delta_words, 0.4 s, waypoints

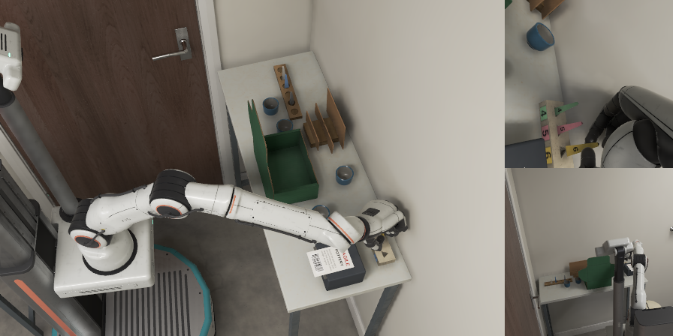R 324 1470 713, 42 90 -12, 52 -13 84, 0, tips 24 52 154, 26 78 157, 9 62 97, -14 58 87, -31 57 78. Base. Camera 1541, -3 84 55, 100 4 0

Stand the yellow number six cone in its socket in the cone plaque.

R left 1 down 1 away 2 tipaway 0 open 1t500502499i500498499m500500500r500500500l500500500 B500500500
